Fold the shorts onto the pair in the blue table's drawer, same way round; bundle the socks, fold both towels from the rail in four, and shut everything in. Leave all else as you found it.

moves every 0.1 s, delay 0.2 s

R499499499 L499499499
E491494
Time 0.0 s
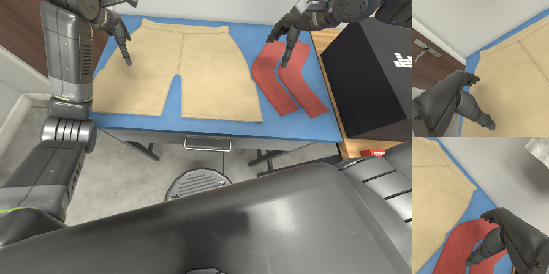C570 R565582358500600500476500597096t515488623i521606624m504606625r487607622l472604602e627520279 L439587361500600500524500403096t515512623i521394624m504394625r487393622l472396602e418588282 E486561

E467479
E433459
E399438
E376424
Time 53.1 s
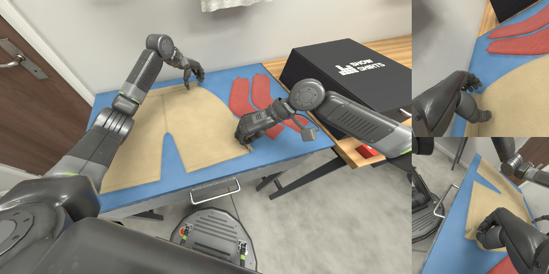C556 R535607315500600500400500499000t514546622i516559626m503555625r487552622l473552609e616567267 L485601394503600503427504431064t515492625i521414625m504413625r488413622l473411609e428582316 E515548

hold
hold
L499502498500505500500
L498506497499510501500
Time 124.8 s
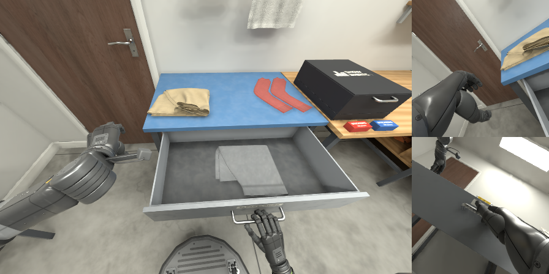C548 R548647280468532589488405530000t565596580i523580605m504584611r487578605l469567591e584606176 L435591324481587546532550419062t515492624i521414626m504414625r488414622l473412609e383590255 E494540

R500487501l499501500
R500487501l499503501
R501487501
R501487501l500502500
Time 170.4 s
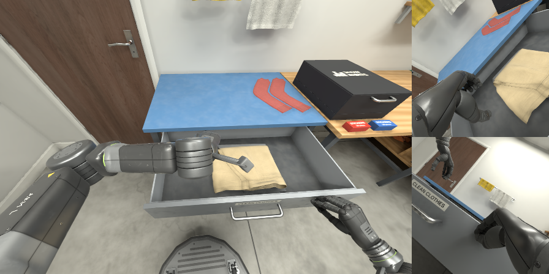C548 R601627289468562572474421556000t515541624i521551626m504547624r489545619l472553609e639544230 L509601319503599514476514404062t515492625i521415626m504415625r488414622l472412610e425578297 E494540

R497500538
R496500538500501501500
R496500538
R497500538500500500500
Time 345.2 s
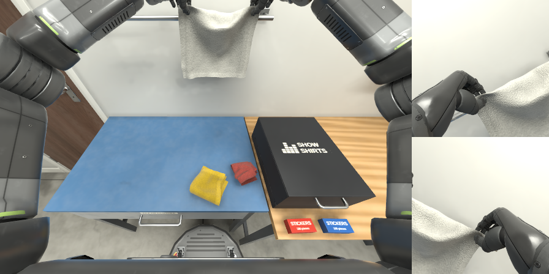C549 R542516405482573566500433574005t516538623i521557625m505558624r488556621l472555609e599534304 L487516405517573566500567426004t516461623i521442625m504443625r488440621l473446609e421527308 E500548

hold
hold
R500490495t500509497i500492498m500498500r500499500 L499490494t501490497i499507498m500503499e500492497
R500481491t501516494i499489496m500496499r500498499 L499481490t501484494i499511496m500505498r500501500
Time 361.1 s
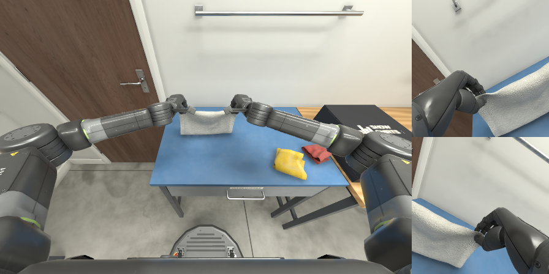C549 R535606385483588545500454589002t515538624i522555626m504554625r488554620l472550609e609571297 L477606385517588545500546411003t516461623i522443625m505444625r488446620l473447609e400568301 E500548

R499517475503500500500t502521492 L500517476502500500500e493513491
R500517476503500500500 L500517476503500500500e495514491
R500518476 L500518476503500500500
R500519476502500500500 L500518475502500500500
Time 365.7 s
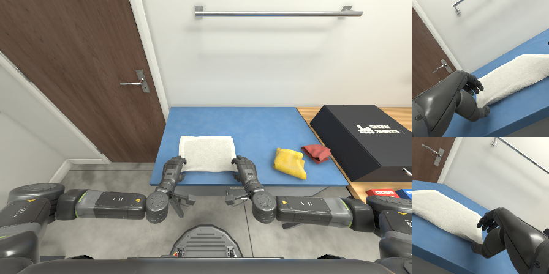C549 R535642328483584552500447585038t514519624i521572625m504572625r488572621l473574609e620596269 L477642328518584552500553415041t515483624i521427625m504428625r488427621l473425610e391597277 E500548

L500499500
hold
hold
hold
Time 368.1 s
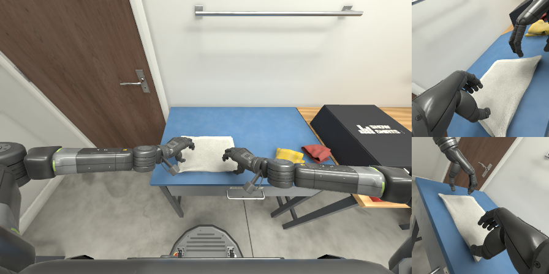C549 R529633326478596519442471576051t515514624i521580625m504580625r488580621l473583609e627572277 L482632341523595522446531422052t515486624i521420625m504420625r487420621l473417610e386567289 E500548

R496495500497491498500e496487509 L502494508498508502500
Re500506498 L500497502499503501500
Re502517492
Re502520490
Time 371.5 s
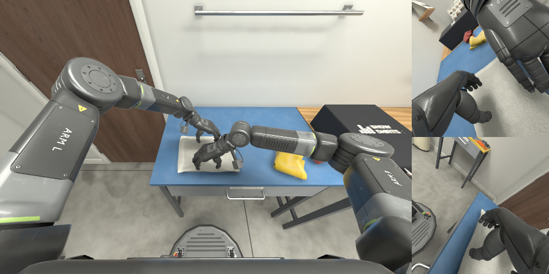C549 R505634325500600500400500500066t514506624i521588626m504587625r488588621l473590609e601576301 L504634360500600500400500500067t515494624i521413625m504412625r487412621l473413610e442538316 E500548

B504500500
B514500500
B525500499
R499501503 B528501499
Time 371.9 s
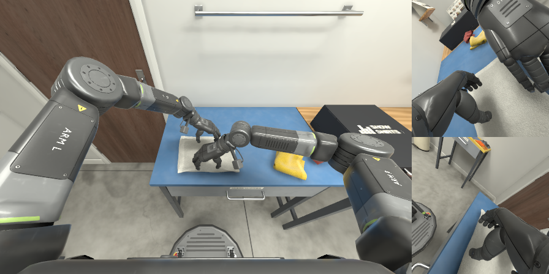C549 R505634325500600500400500500066t514506624i521588626m504587625r488588621l473590609e601576302 L504634361500600500400500500067t515494624i521413625m504412625r487412621l473413610e442538316 E500548

B522501499
hold
hold
hold
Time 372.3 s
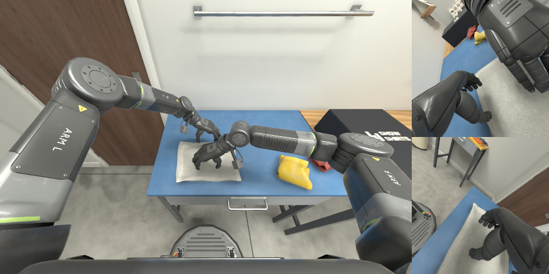C549 R505634324500600499400500500066t514506624i521588626m504587625r488588621l473590609e601576298 L504635360500600499400500500067t515494624i521413625m504412625r487412621l473413610e442538312 E500548

hold
hold
hold
hold
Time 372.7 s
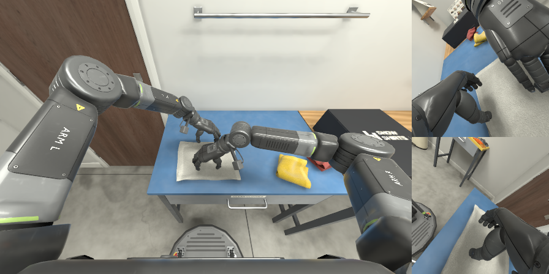C548 R505633325500600500400500500066t514506624i521588626m504587625r488588621l473590609e601576303 L504633361500600500400500500067t515494624i521413625m504412625r487412621l473413610e442538317 E500548

hold
hold
hold
R502511498 L501510499
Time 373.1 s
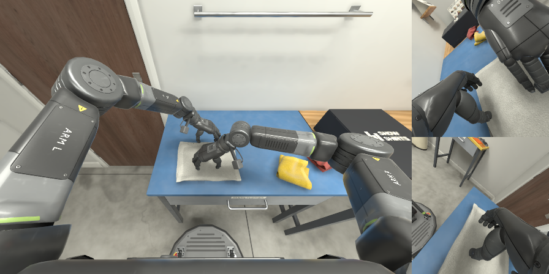C549 R505634324500600500400500500066t514506624i521588626m504587625r488588621l473590609e601576301 L504634360500600500400500500067t515494624i521413625m504412625r487412621l473413610e442538315 E500548

R504523499e500505498 L502523500e500525504
R505529498e501513494 L503529500e498531504
R505525498 L502526501e500528502
R503517498 L501517499e499520501
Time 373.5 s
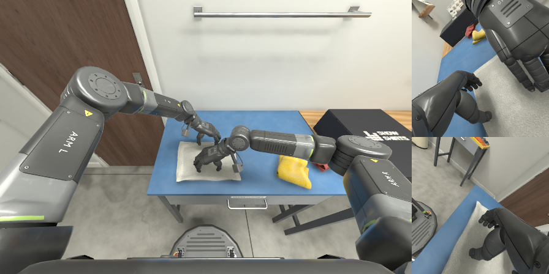C549 R506639324500600500400500500066t514506624i521588626m504587625r488588621l473590609e601578301 L505638361500600500400500500067t515494624i521413625m504412625r487412621l473413610e442543317 E500548

R501509499 L500509498e498512500
R499505498 L499504499e496508499
R499503499 L500503499e498506499
R499504499 L499504499e499508500
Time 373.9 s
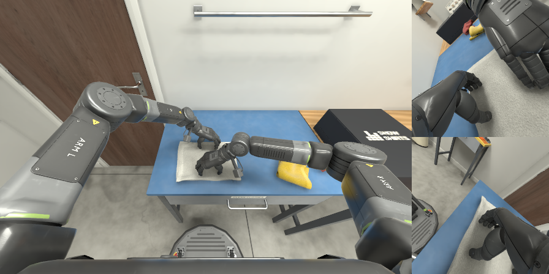C549 R507647324500600500400500500066t514506624i521588626m504587625r488588621l473590609e602582299 L505647361500600500400500500067t515494624i521413625m504412625r487412621l473413610e442552317 E500548

R499504499 L499504499e499507500
R500503499t501501500m501501500 Le499505500
hold
hold
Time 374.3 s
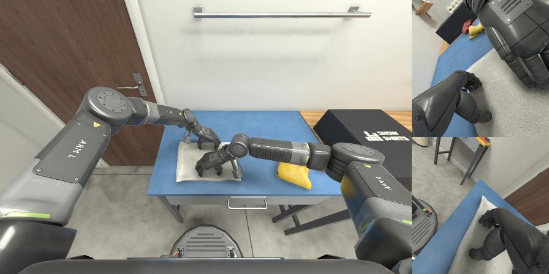C549 R507648324499600500400499500067t515505624i521587625m504586625r488588621l473590609e601583299 L506648361501600500400501500067t515494624i521413625m504413625r487412621l473413610e441554317 E500548

Rm500502501
Rt500504500i500497500m500498501r500497500l500496500 L499502499t500497500i500503500m500503500r500503500l499499499
Rt500505500i500495500m500495500r500495500l500494500 Lt500495500i500505500m500505500r500506500l499501499
Rt500505500r500495500l500495500 Li500505500l499501499
Rt500505500i500495500m500495500r500495500l500495500 Lt500495500i500505500m500505500r500505500l499499499
Rt500505500i500495500m500495500r500495500l500494500 Lt500495500i500505500m500505500r500505500
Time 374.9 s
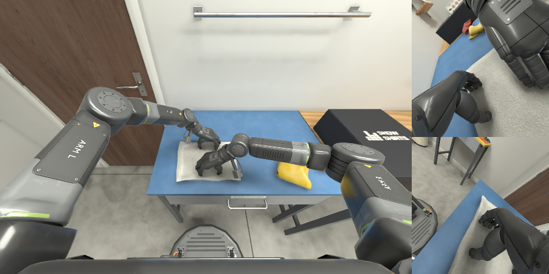C549 R507648325499600500400499500065t515506624i521587625m504586625r488587621l473587609e601583299 L506648361501600500400501500066t515494624i521414625m504414625r487413621l473414610e441554317 E500548

Rt500505500i500495500m500495500r500495500 Lt500495500i500505500m500505500r500505500l499497498
Rt500505500i500495500m500495500r500495500l500495500 Lt500495500i500505500m500505500r500505500l499492498
Rt500505500i500495500m500495500r500495500l500495500 Lt500495500i500505500m500505500r500505500
Rt500505500i500495500m500495500r500495500l500495500 Lt500495500i500505500m500504500r500505500
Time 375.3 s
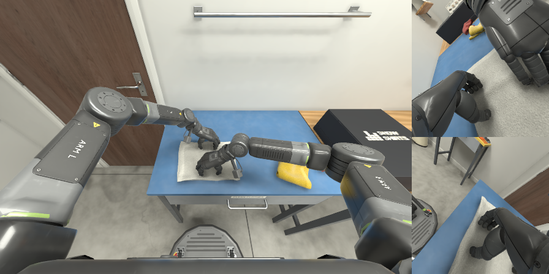C549 R507648325499600500400499500055t515510624i521581625m504580625r488579621l473579609e601583299 L506648361501600500400501500055t515490624i521419625m504420625r488421621l473418611e441554317 E500548

Rt500505500i500495500m500495500r500495500l500495500 Lt500495500i500505500m500504500r500505500
Rt500505500i500495500m500496500r500495500l500495500 Lt500495500i500505500m500504500r500505500
Rt500505500i500495500m500496500r500496500l500495500 Lt500495500i500505500m500504500r500505500
Rt500505500i500495500m500496500r500496500l500495500 Li500505500m500504501r500505500
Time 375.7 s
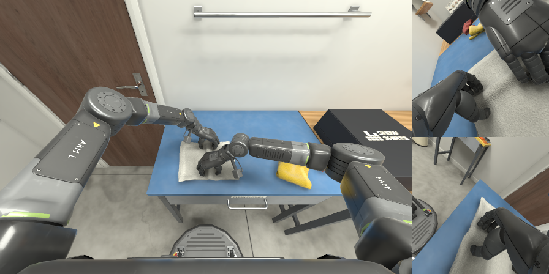C549 R507648325499600500400499500047t515514624i521576625m504575625r488573621l473572609e601583299 L506648361501600500400501500046t515486624i521424625m504425625r488427621l472410609e441554317 E500548

Rt500505500i500495500m500496500r500496500l500495500 Lt500496500i500505500m500504501r500505500
Rt500506500i500495500m500496500r500496500l500495500 Lt500496500i500505500m500504500r500505500
Ri500494500m500496500r500496500l500495500 Lt500495500i500505500m500505500r500505500
Rt501506500i500494500m500496501r500496500l500495500 Lt500495500i500505500m500505500r500505500
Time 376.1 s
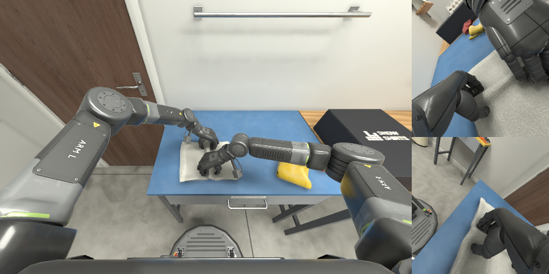C549 R507648325499600500400499500038t515517624i521571626m504570625r488568621l473566609e601583299 L506648361501600500400501500038t515482624i521429625m504430625r488433621l472410609e441554317 E500548

Rt501506500i500494500m500496501r500496500l500495500 Lt500495500i500506500m500504500r500505500
Rt500506500i500494500m500495500r500496500l500495500 Lt500495500i500506500m500505500r500505500
Rt500506500i500493500m500494500r500496500l500495500 Lt500495500i500506500m500504500r500505500
Rt500507500i500493500m500495500r500496500l500495500 Lt500495500i500506500m500504501r500505500
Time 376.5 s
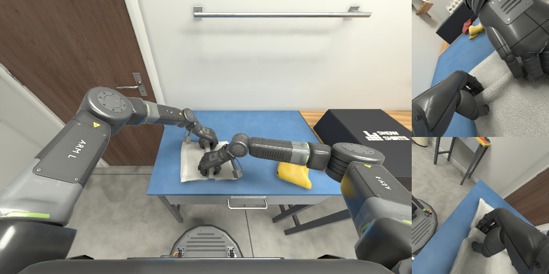C549 R507648325499600500400499500029t515522625i521565626m504566626r488563621l473560609e601583299 L506648361501600500400501500028t515479625i521435626m504436625r488439622l472410609e441554317 E500548

Rt500507500i500492499m500495500r500496500l500495500 Lt500494500i500507500m500504501r500505500
Rt501507500i500492499m500495500r500496500l500495500 Lt500494499i500507499m500505500r500505500
Rt501508500i499492499m500495500r500495500l500495500 Lt500493500i500508499m500506500r500506500
Rt501503499i499492499m500494500r500495500l500497500 Li500508499m500506500r500506500
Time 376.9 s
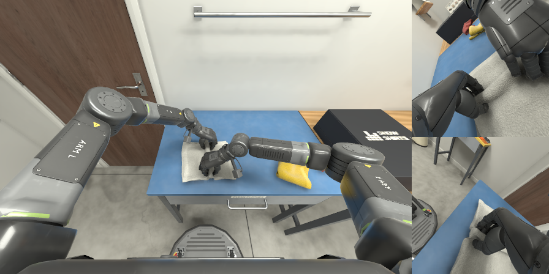C549 R507648325499600500400499500017t514527625i522559626m504560626r488558621l473553609e601583299 L506648361501600500400501500019t515475625i521441626m504441626r488445622l472410609e441554317 E500548

Ri499497499m500494500r500495500 Lt500498500i500508499m500505500r500505499
Rm500493499r500495500 Li500503499m500506499
Rt501504499i500499499m500493499r500494500 Lt500498499m500507499
Rt501506499i500497499m500498499 Lt501488498i499506498m500502499
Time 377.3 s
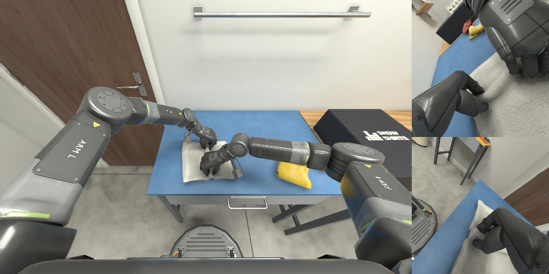C549 R507648325499600500400499500012t514528625i521555627m504555626r488553622l472549609e601583299 L506648361501600500400501500013t515474626i521446627m504446626r487450622l472410609e441554317 E500548

Rt501512498i500493498m500497498 Lt501480495i499508497m501502498r500501500
Rt502519495i499490497m501496497 Lt502475493i499511496m501503497l500501500
Rt502523494i499488496m501494497 Lt502476493
hold
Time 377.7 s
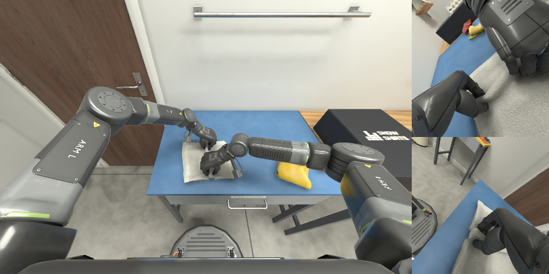C549 R507648325499600500400499500011t514527625i521554626m504552626r487549623l472549609e601583299 L506648361501600500400501500010t515474625i521450626m504449625r487452621l472410609e441554317 E500548

Ll500502500
Rt503522493i499488495m500493497
hold
Lm500505498l500501500
Ll500502500
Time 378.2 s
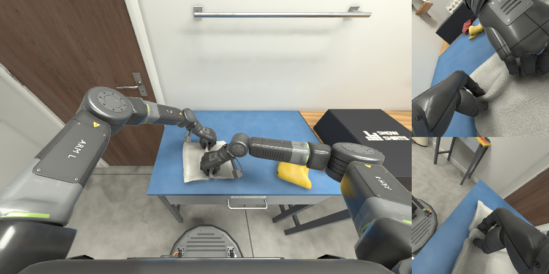C549 R507648325499600500400499500008t514530625i521552626m504552626r487549623l472549609e601583299 L506648361500600500400500500008t515472625i521450626m504449625r487452622l472413609e441554317 E500548

hold
hold
Ll500501500
Rm501492497
Ll500501500
Ll500501500
hold
Ll500501500
hold
Ll500501500
hold
Ll500501500
Rt503523493
Ll501501500
Ll501501500
hold
Ll500501500
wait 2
Ll500501500
hold
Ll500501500
Ll500501500
hold
Ll500501500
Ll500501500
hold
Ll500501500
Ll500501500
R501502498 L498501499l500501500
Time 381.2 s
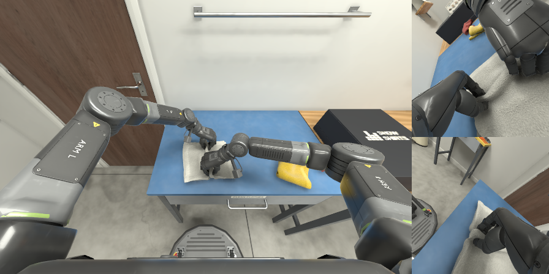C549 R507648325499600501400499500008t514529625i521552626m504552626r487549623l472549609e601583299 L506648361500600500400500500008t515472625i521450626m504449625r487452622l472422609e441554317 E500548

R500496498 L499495499l500501500e496500500
R500488498 L499488499l500501500e492495499
R499483498 L500483500l500501500e491492498
R498481498 L501480499l500501500e493491499
R498480498 L501479499i499511495l500501500e493492499
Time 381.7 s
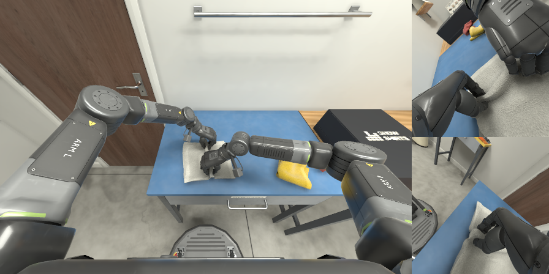C549 R507645324500600500400500499007t514530625i521552626m504552627r487549623l472549609e601582299 L506645360500600500400500500007t515471625i521450626m504449625r487452622l472423609e439553317 E500548

R499480498500500499500 L501480499l500501500e493494499
R500479499500500498500 L504478500500500499500i498512495l500501500e492495498
R502477499500500497500 L507477499500500497500l500501500e492498499
R502476498500500496500 L508476499500500496500l500501500e492499499
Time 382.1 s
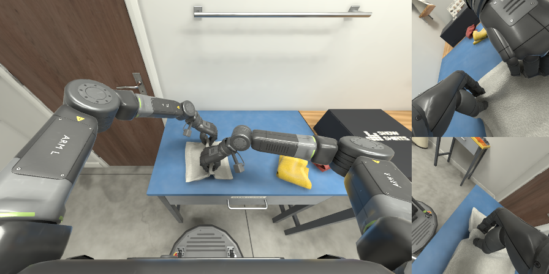C549 R507637324500600500400500499007t514530625i521552626m504552627r487549623l472549609e602578300 L507637361500600500400500500007t516470625i523449626m504449625r487453622l472424609e436550316 E500548

R502476498500500496500 L508476499500500496500e493499499
R503475498500500496500 L508475499500500496500l500501500e496494499
R504476498500500495500 L509476499500500496500e498493499
R506477498500500494500 L510477499500500494500l500501500e497496499
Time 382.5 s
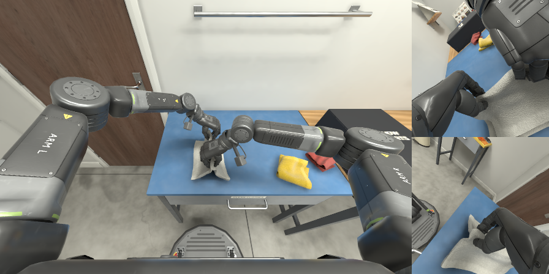C549 R508627324506600500400506500007t514529625i521552626m504552627r487549623l472549609e602572302 L510627361506600500400506499007t515470625i521448626m504449625r487453622l472425609e432548316 E500548

R508479499500500493500 L509479499500500492500l501501500
R509479499500500492500 L509479500500500492500
R509481498499500492500 L509482499500500492500l500501500
R505487499500500495500 L506487499
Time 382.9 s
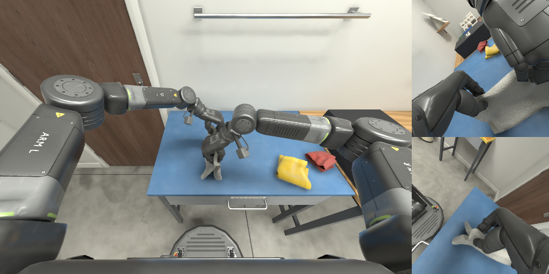C549 R511618324515599500401515499007t514529625i521551626m504551626r487549623l472549609e602565304 L515618361515599500401515499007t515470625i521448626m504449626r487453622l472427609e430546315 E500548

Ri499489496
R500499499500500499500 Ll500501500
R500499499
Ri500488496
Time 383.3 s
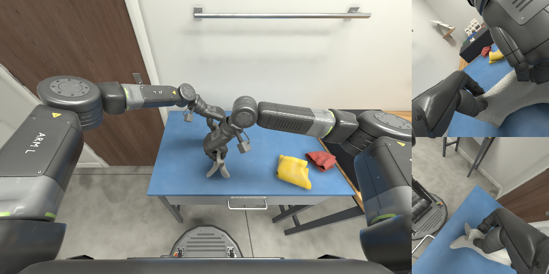C549 R514614324520598500402520499007t514529625i520551626m504551626r487548623l472549609e602561305 L517614361520598500402520499007t515470625i521448626m504449626r487453622l472427609e429547315 E500548

Ll500501500
Rt503524493
Rm501492497
Ll500501500
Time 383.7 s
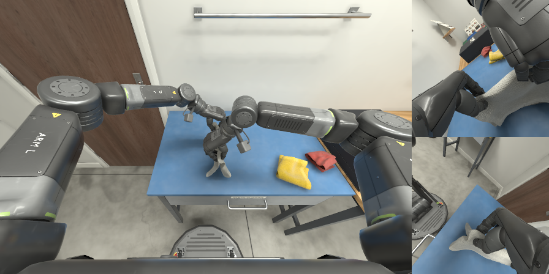C549 R514614324521598500402521499007t514529625i522550626m504551626r487548623l472549609e601561305 L517614361520598500402520499007t515470625i521448626m504449626r487453622l472428609e429547315 E500548

hold
Rt503525492i498488495m500492496
Ll501501500
hold
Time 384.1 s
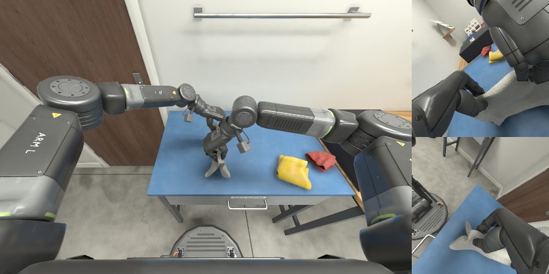C549 R514614324521598500402521499007t514529626i522550626m505551627r487548623l472549609e601561305 L517614361520598500402520499007t515470625i521448626m504449626r487453622l472429609e429547315 E500548

Rt503525492
hold
hold
hold
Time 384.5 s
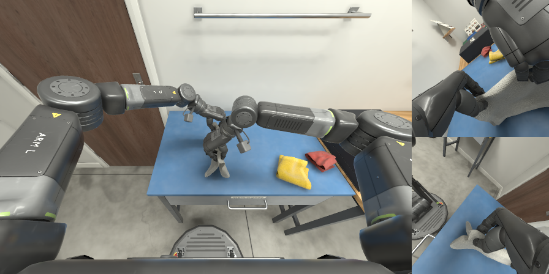C549 R514614324521598500402521499007t514529626i521550626m504551627r487548623l472549609e601561305 L517614361520598500402520499007t515470625i521448626m504449626r487453622l473430609e429547315 E500548

hold
hold
hold
hold
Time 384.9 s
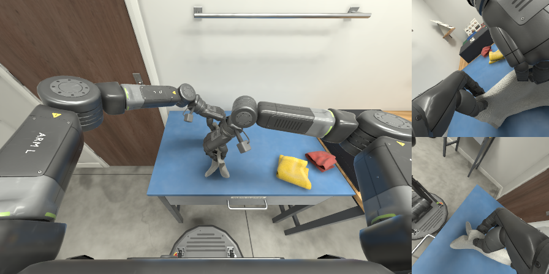C549 R514614324521598500402521499007t514529626i521550626m504551627r487548623l472549609e601561305 L517614361520598500402520499006t515470625i521448626m504449626r487453622l473430609e429547315 E500548

hold
hold
hold
hold
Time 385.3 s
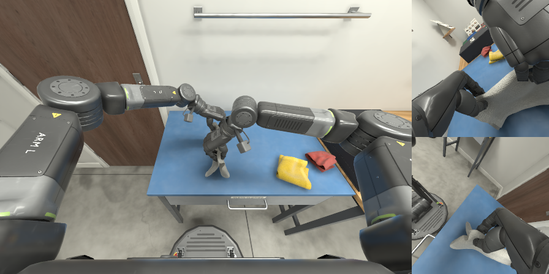C549 R514614324521598500402521499007t514529626i521550626m504551627r487548623l472549609e601561305 L517614361520598500402520499006t515470625i521448626m504449626r487453622l473430609e429547315 E500548

hold
hold
hold
hold
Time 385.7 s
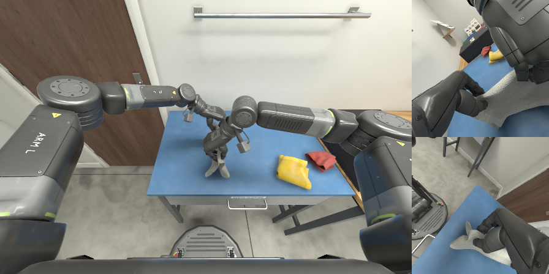C549 R514614324521598500402521499007t514529626i521550626m504551627r487548623l472549609e601561305 L517614361520598500402520499006t515470625i521448626m504449626r487453622l473430609e429547315 E500548

hold
hold
hold
hold
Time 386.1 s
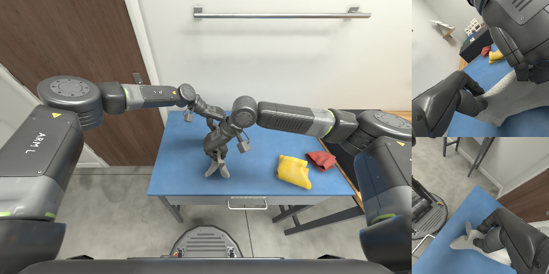C549 R514614324521598500402521499007t514529626i521550626m504551627r487548623l472549609e601561305 L517614361520598500402520499006t515470625i521448626m504449626r487453622l473430609e429547315 E500548

hold
hold
hold
hold
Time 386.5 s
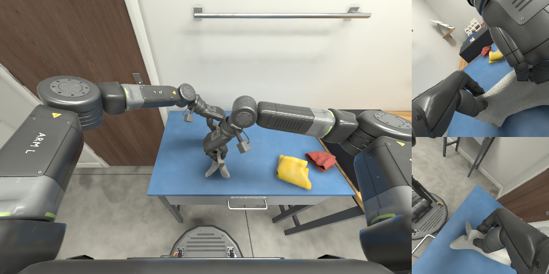C549 R514614324521598500402521499007t514529626i521550626m504551627r487548623l472549609e601561305 L517614361520598500402520499006t515470625i521448626m504449626r487453622l473430609e429547315 E500548

hold
hold
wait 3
R499502499500500494500 L500501499500500494500
R499505499500500488500 L499504499500500488500
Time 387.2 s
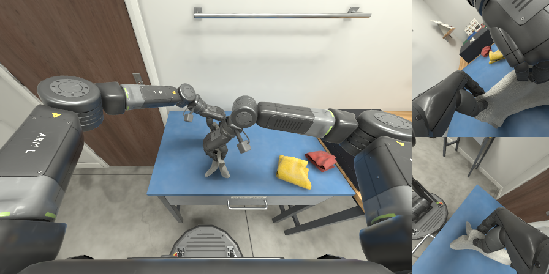C549 R514614324521598500402521499007t514529626i521550626m504551627r487548623l472549609e601561305 L517614361520598500402520499006t515470625i521448626m504449626r487453622l473430609e429547315 E500548

R498506499500500486500 L498507499500500485500
R499506499500500486500 L498507500500500485500
R500506498501500485500 L499507499500500486500
R500506498501500486500 L500506499501500487500
